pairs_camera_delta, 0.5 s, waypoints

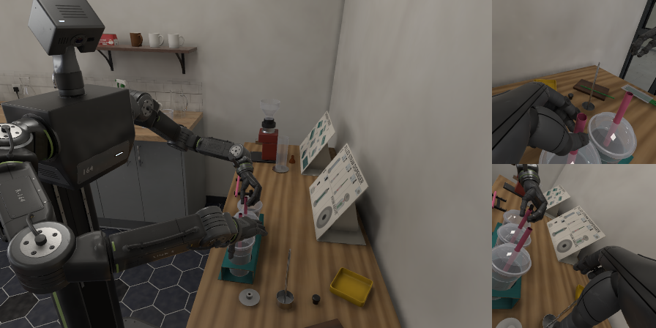R -5 207 820, 8 75 65, 65 -54 53, 81, tips 13 -12 103, 18 87 105, 3 91 105, -11 91 102, -23 88 86. L 1 134 1085, -34 89 -31, -90 -20 39, 9, tips 13 -28 105, 20 -49 105, 5 -50 105, -8 -34 52, -17 -33 48. Base. Camera 808, 2 -90 -43

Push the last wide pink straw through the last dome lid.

R: position x=+0 y=+0 z=+0 thumb thumb_x=+0 thumb_y=+0 thumb_z=-1 index index_x=+0 index_y=+3 index_z=-1 middle middle_x=+0 middle_y=-1 middle_z=+0 ring ring_x=+0 ring_y=+0 ring_z=+0 little little_x=+0 little_y=+1 little_z=-1 | L: position x=+0 y=+0 z=+0 grip=+9 thumb thumb_x=+0 thumb_y=+4 thumb_z=+0 index index_x=+0 index_y=-6 index_z=+0 middle middle_x=+0 middle_y=-5 middle_z=+0 ring ring_x=+0 ring_y=+0 ring_z=+1 little little_x=+0 little_y=+0 little_z=+1
